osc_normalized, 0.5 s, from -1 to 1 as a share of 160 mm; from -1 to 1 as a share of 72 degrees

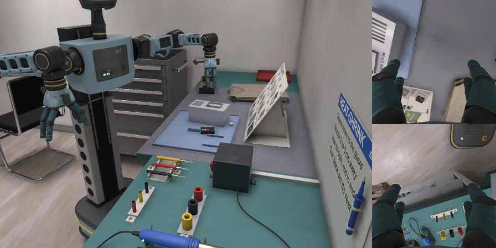R 379 -424 219, 0 0 -100, 0 100 0, 112, tips 19 -66 131, 19 66 131, -19 66 131, -19 -66 131. L 383 435 162, 3 3 -100, -60 80 0, 112, tips 19 66 131, 19 -66 131, -19 -66 131, -19 66 131. Base. Camera 1188 -839 602, -55 72 -42, 80 60 -2

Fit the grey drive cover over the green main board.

[0.002, -0.001, 0.000, 0.000, 0.000, 0.000, -1.00, 0.000, 0.000, 0.000, 0.000, 0.000, 0.000, 0.000, 0.000, 0.000, 0.000, 0.000, 0.000, 0.361, -0.618, -0.123, -0.004, 0.028, -0.238, -1.00, 0.000, 0.000, 0.000, 0.000, 0.000, 0.000, 0.000, 0.000, 0.000, 0.000, 0.000, 0.000, 0.000, 0.000, 0.000]
